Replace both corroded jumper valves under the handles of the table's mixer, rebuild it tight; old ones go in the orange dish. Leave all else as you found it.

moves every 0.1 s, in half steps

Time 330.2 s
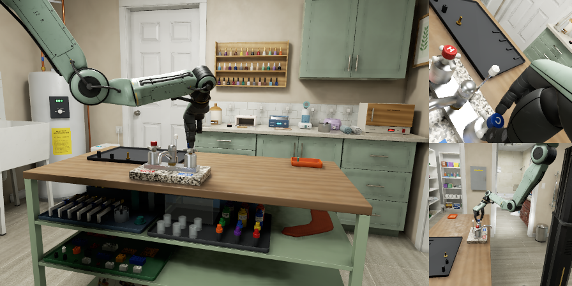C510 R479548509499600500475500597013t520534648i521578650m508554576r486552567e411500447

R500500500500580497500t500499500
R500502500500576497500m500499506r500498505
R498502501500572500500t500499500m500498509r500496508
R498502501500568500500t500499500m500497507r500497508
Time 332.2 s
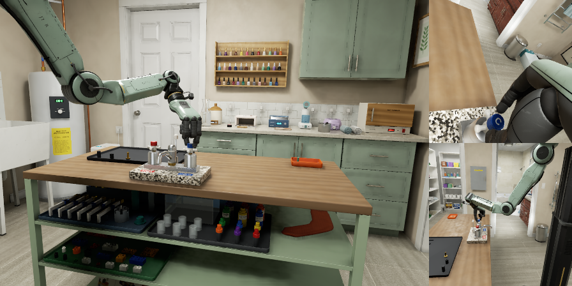C510 R479547509502600500560499420017t520531648i520582650m508552589r486549579e399499466

hold
R499500498
R500500500500500500500i500498500
Rt500503501i501495500
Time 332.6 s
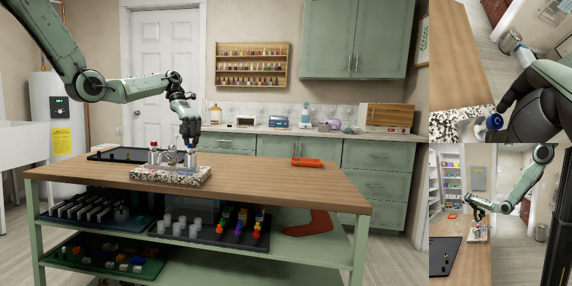C510 R479547508500600500557500418017t520531648i520582650m508552589r486549579e401498467

Rt500504501i501494500
Rt500504500i501494500
Rt500506500i501494500
Rt500506500i500499500
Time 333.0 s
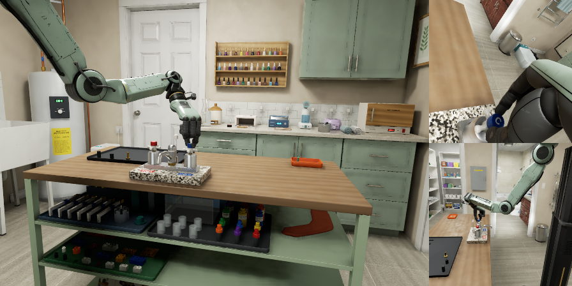C510 R479548509500600500557500418010t520535649i521576651m508553590r486549579e401498467

Rt500504499i500495499
Rt500508497i501490497m500500497r500500497
Rt501512495i502485495m500500496r500500496
R499500498500488500500
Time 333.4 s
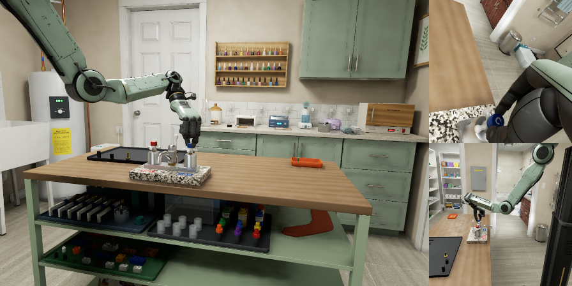C510 R479548509500600500557500418009t520536649i521575651m508553588r486549578e401498467

R500500500500468500500t501514497i502486496m500500496r500500497
R498500501500448500500m500500496r500500497
R498498501502430499500m500500496r500500497
R499500498502420499500m500500496r500501497
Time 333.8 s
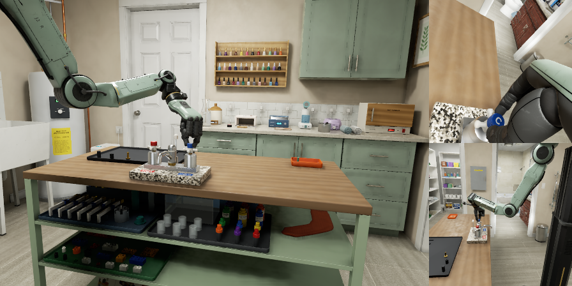C510 R479548509500600500583500444008t520537649i521575650m508553582r487549573e394504459

R499500498500420500500m500500496r500501497
R499500498500422500500
R499500498502426499500t500513496m500500497r500501497
R499498498502430499500
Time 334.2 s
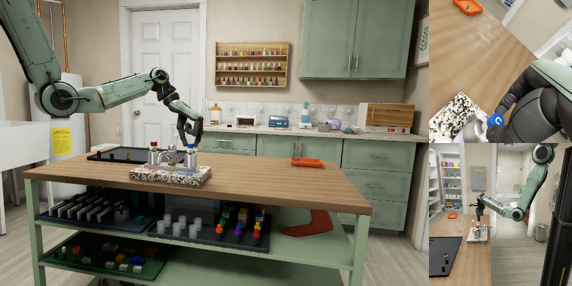C510 R479548509500600499600500494008t520537649i521575651m508553579r486550570e387509448

R499498498502436499500m500501497r500501498
R500500500503438500500
R500500500503438500500
R499498498502438499500
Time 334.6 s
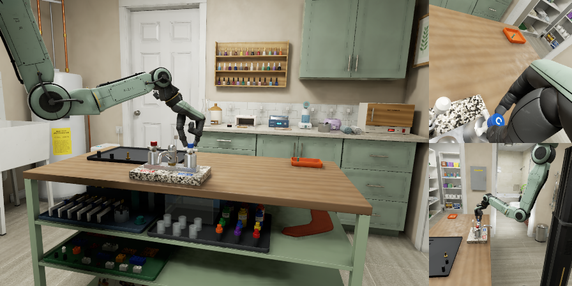C510 R479548509500600499588500547009t520537649i521575651m508554575r486551568e386510442

R499498498500438500500
R502498499501438502500
R502498499501438502500
R500498500501436502500
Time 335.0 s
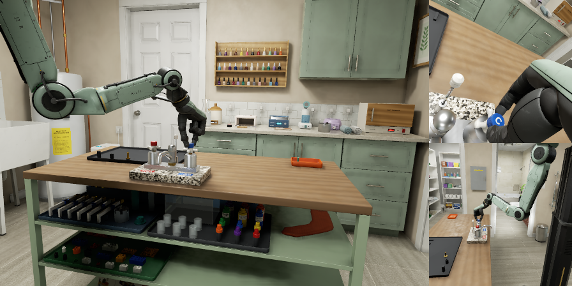C510 R479548509500600500557500582009t520537649i521575651m508554575r486551568e391509441

R500498500501432502500
R502498499500430500500
R502498499500424500500
R502498499498420501500
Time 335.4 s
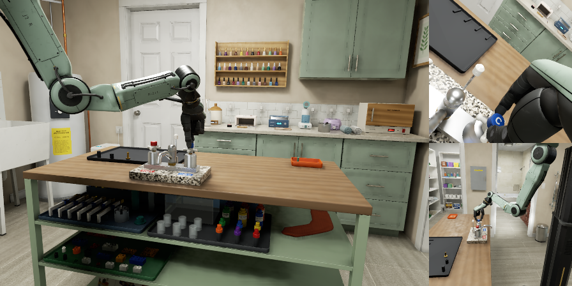C510 R479548509501600500507500600009t520537649i521575651m508554575r486551568e403504444

R502498499498418501500
R502498499500416503500
R502498499500416503500
R500498500498420501500
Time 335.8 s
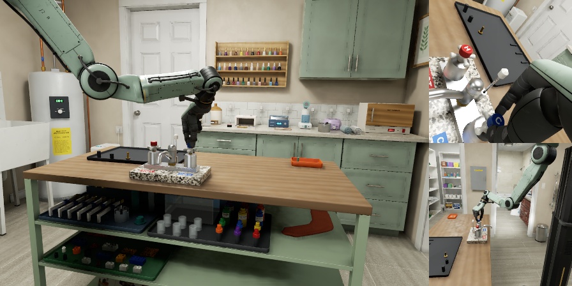C510 R479548509500600501447500585009t520537649i521575651m508554575r486551568e420494451

R500498500498446501500
R500498500498478501500
hold
Rt499509498i502488497r500501499
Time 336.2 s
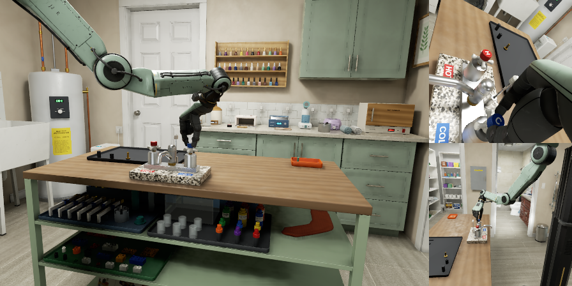C510 R479548509500600500428500569009t520537649i521575651m508554575r486551568e426488455

Rt499506499i501492498
R500498500500502500500t500502499i501497499r500501500
R500500500500506500500t501500500i500501500r500499501
R502500499500520500500
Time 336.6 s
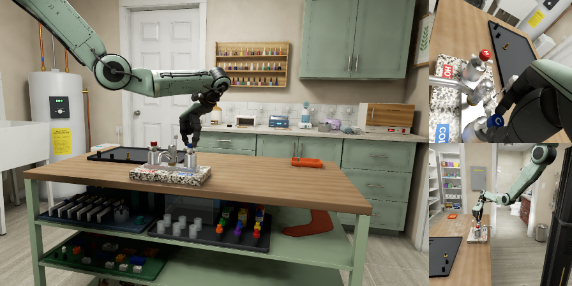C510 R478548509500600500429500571011t520535649i521576651m508554575r486552568e426488455

R502498499500538500500t501500500
R499500498500558500500t500499500i500501500
R497500500499576498500t500498500i500502500
R497500500500584500500t500495500i499505499m500500502r500499502
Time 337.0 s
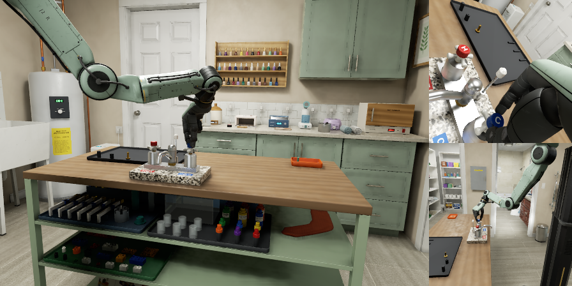C510 R479547509500600499464501593013t520534649i521578651m508554575r486551568e416497449

R499500498500584500500t500496500m500499506r500499506
R500502500500580500500i499502500m500500508r500498507
R498502501502576499500t499500500m500499504r500499507
R498502501500574497500i500499500m500498505r500499506
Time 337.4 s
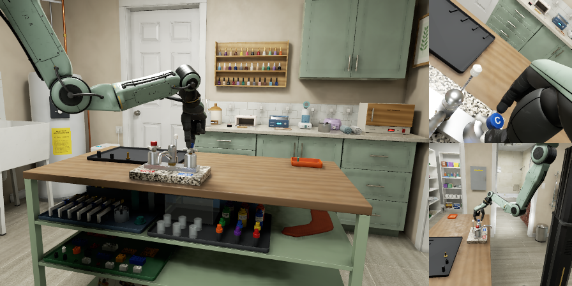C510 R479547509499600500525500597018t520531649i520582651m508553582r487549575e400506443

R498500501499570498500m500499506
R498500501500566500500m500500506
R500502500499564498500m500500503
R500502500499564498500m500501502
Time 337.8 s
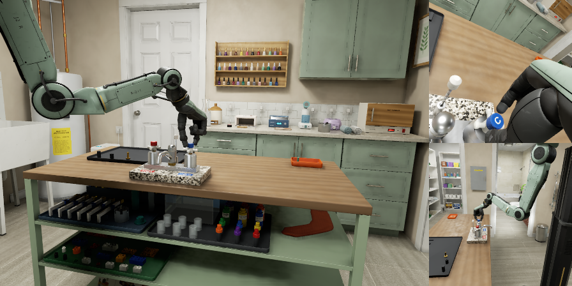C510 R479547509499600500570500572017t519531649i520582650m508552588r487548579e389509441

R498502501499564498500
R498502501500562500500
R500502500500562500500
R500500500498562501500
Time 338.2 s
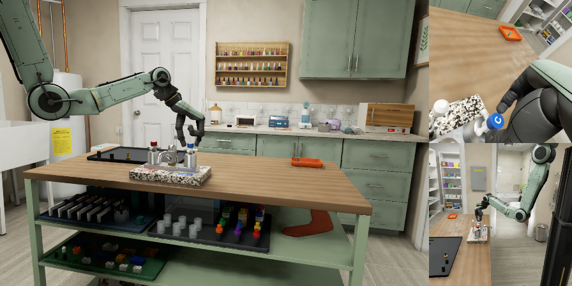C510 R479547508500600501595500532017t519531649i520582650m508553589r487548579e385510443

R501500502497564500500
R501502502497568500500
R500502503498570501500
R498500501498572501500
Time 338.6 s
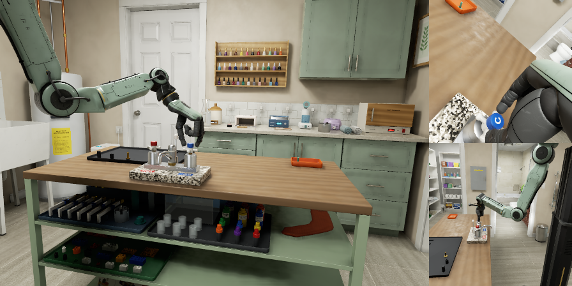C510 R479547509500600500598500481017t519531649i520582650m508553589r487548579e388508450

R500500500498576501500
R500500500498582501500
R500500503498586501500
R501500502498570501500
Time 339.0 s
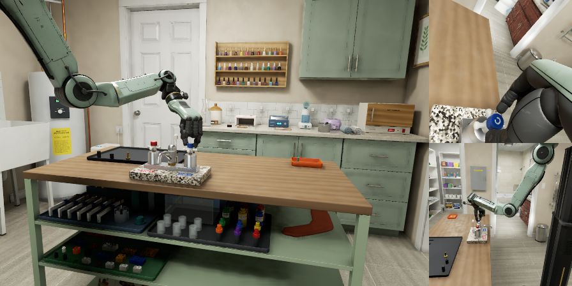C510 R479547509501600501570500428017t519531649i520582650m508553589r487548579e397501463

R500500500500536503500
hold
hold
hold
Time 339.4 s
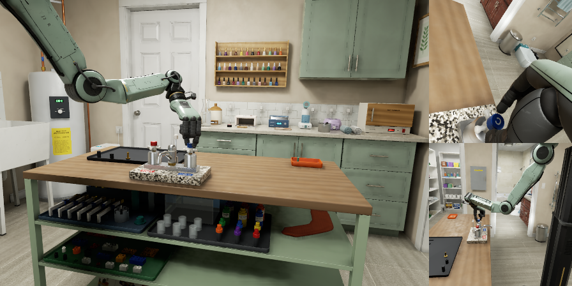C510 R479547508500600500557500418017t519531649i520582650m508553589r487548579e400498467

R498500501498500501500
Rt500502500i500498500
Rt500506500i501494500
hold
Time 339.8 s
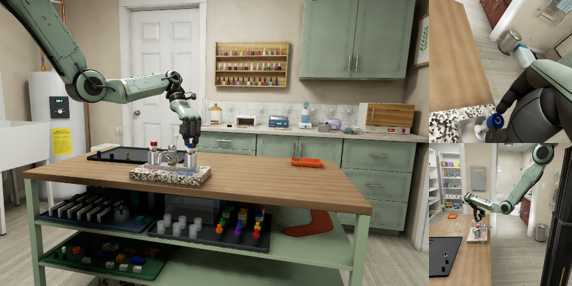C510 R479547509500600500557500418014t519533649i520580650m508553589r487548579e401498467

Rt500505500i501494500
Rt500500499i500494500
Rt500505499i500495499
Rt501510497i501491497m500500496r500501497
Rt501515496i502488495r500500496
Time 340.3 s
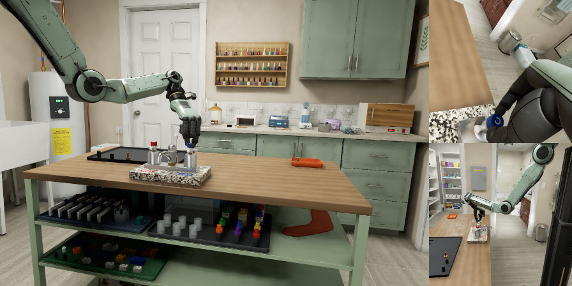C510 R479547508500600500557500418009t519536649i521575650m508553589r487548579e401498467

R500500500500498500500i502488496m500500496
R500500500500482500500m500500496r500500497
R500500500500462500500i502487497m500500496r500500497
R500500500502442499500m500500496r500500497
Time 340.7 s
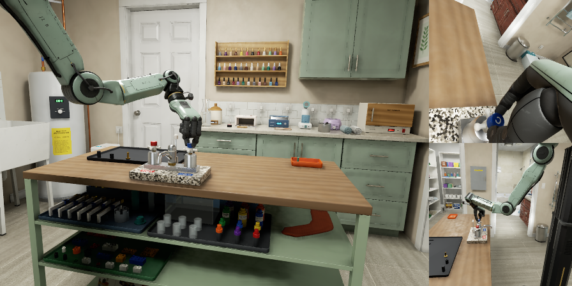C510 R479548509500600499565500424008t519537648i521575650m508553584r487549574e398500464

R500500500502426499500m500500496r500501497
R500500500502420499500i502487496m500500496r500501497
R500500500500420500500
R500500500500424500500m500501497r500501497
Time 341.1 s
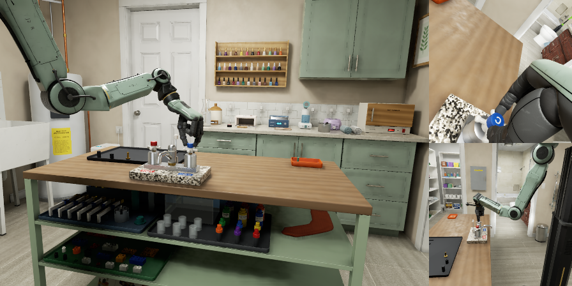C510 R479547509499600499597500477008t519537648i521575650m509553578r487549570e389507452

R500500500502428499500
R500498500502432499500
R500498500502434499500m500500499r500502499
R500498500503436500500
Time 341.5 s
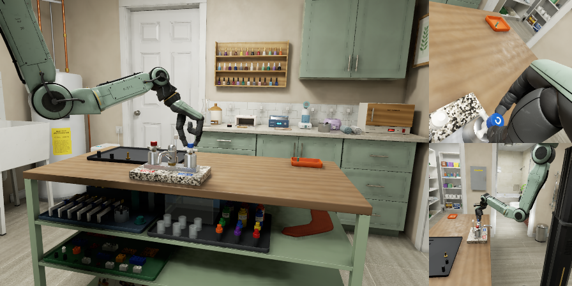C510 R479548509500600499596500529009t519537648i521575650m509554576r486551568e386510444

R500498500503438500500
R500498500500438500500
R498498501500438500500
R498498501500438500500
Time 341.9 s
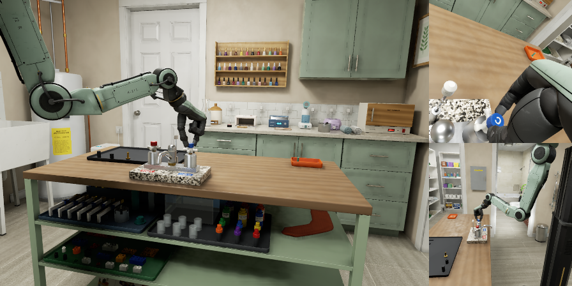C510 R479548509500600499572500569008t519537648i521575650m509554576r486552567e388509441

R500498500500436500500
R500498500501434502500
R500498500501432502500
R499498498500428500500
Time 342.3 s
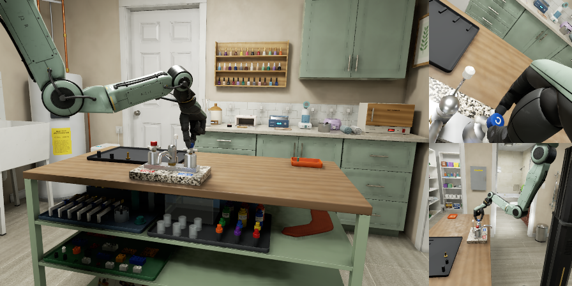C510 R479548509500600500530500595008t519537648i521575650m509554576r486552567e398506443

R499498498500422500500
R500500500500420500500
R500498500498418501500
R500498500498416501500
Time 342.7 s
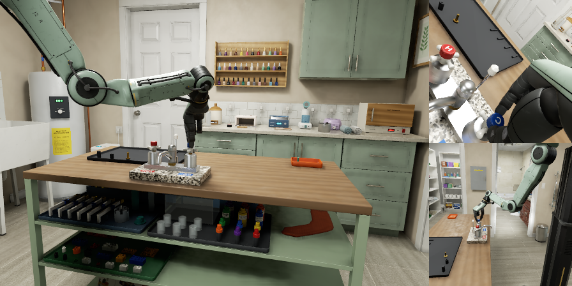C510 R479547509501600500470500595008t519537648i521575650m509554576r486552567e414498448

R500500500498418501500
R500498500500428500500
R499498498500460500500
R499498498498488501500
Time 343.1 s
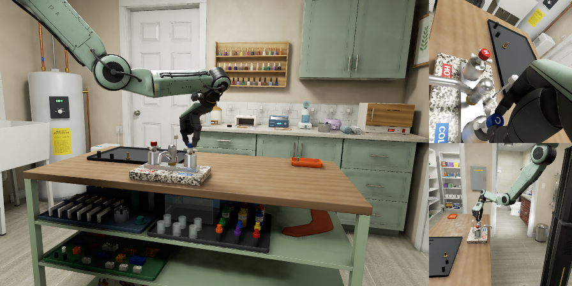C510 R479547509500600500429500571008t519537648i521575650m509554576r486552567e426488455

hold
R499498498500500500500
hold
R499498498500502500500t501508498i501491498
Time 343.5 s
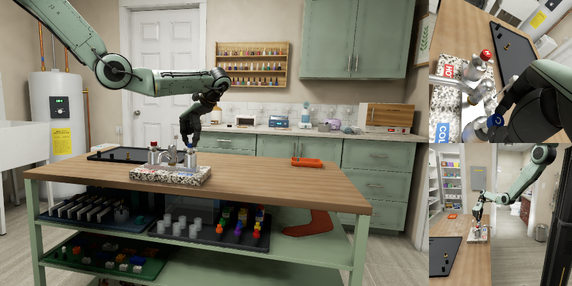C510 R479547509500600500428500569008t519537648i521575650m509554576r486552567e426488455

R500498500500504500500t500502500i500498500
R500498500500510500500t500499500i500501500
R499500498500526500500
R499500498500546500500t500499500
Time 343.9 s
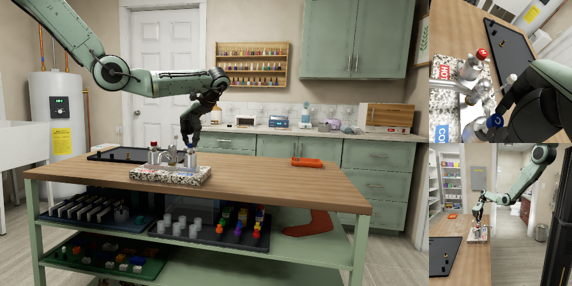C510 R479547509500600500435500576011t519535649i521577651m509554576r486552567e424490454

R499500498500566500500i500501500
R500500500500580500500t500496500i499503500
R498500501502584499500i499504499
R498500501500584497500m500500501r500500501
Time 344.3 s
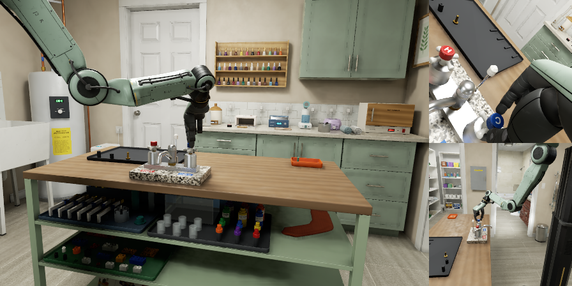C510 R479547509499600500486500599015t518532649i520580650m509554576r486552567e410501446

R498500501500580500500t501499500m500499506r500498505
R500500500500576500500m500498509r500499506
R500502500499572498500m499498509r500499506
R500502500500568497500i500499500m499498505r500499506
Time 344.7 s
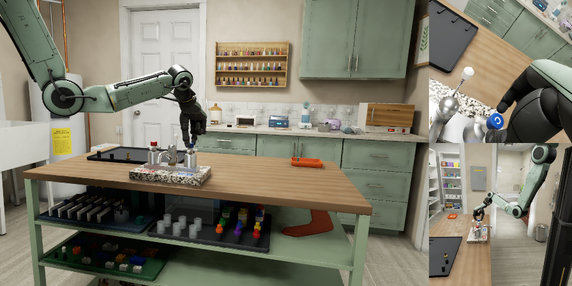C510 R479547509499600500537501593016t519531649i520582650m509552583r486551573e395507442

R498502501500564497500m500500503r500498505
R498502501499564498500m500500503r500498504
R498502501500564500500m500501502
R500500500500562500500m500501502
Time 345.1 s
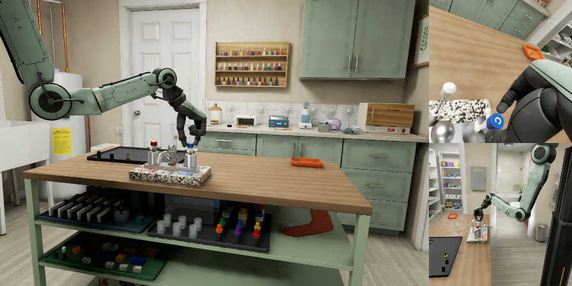C510 R479547509500600501581500559016t519531649i520581650m508551588r487548579e387510441

R500500500497562500500r500500501
R500500503497562500500
R500502503500562500500
R498502501500566500500
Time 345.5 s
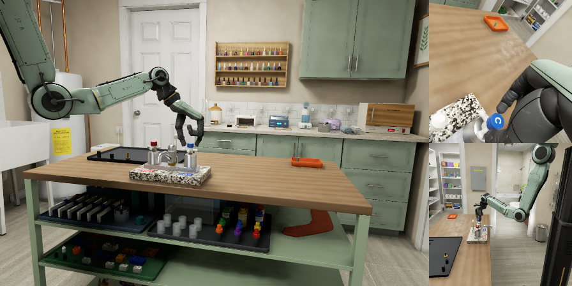C510 R479547509500600500598500521016t519531649i520581650m508552589r487548580e386509445

R500502500498568501500
R501500502498570501500
R500500503498576501500
R498500501498580501500
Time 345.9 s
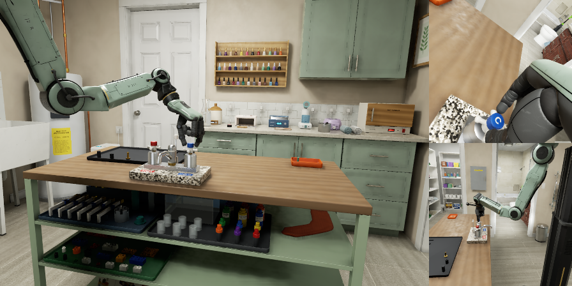C510 R479547509500600501592500462016t519531649i520581650m508552589r487548580e391506454

R500500500497582502500
R500500500497582502500
R501498502498556501500
R500500500498522501500
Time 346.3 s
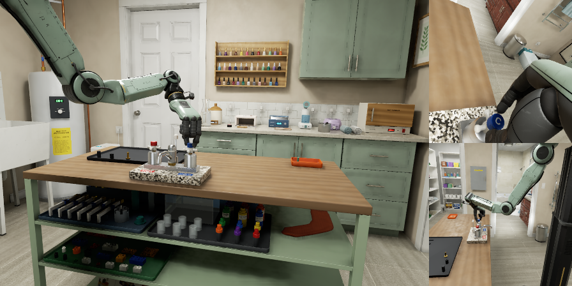C510 R479547509501600500561500421016t519531649i520581650m508552589r487548580e400499467

R497500500500504503500
hold
Rt500501500i500501500
Rt500505500i500497500
